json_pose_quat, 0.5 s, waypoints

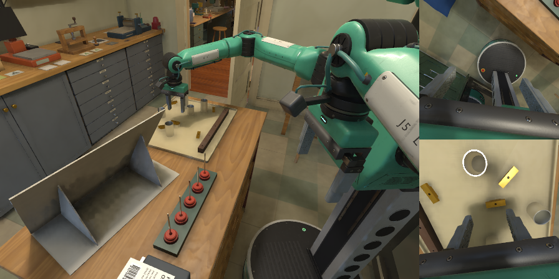R 628 -437 98, -1 1 -100, 91 -42 -1, 57. L 332 207 330, 0 0 -100, 0 -100 0, 110. Base. Camera 556 487 614, -8 -80 -60, -100 7 3
{"right": {"position": [0.628, -0.437, 0.098], "rotation": [0.008, -0.844, -0.537, 0.001], "gripper": 0.057}, "left": {"position": [0.332, 0.207, 0.330], "rotation": [0.001, -1.000, 0.000, 0.000], "gripper": 0.110}, "base": [0.000, 0.000, 0.000]}

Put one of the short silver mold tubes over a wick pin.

{"right": {"position": [0.706, -0.515, 0.074], "rotation": [0.004, -0.844, -0.537, 0.000]}}
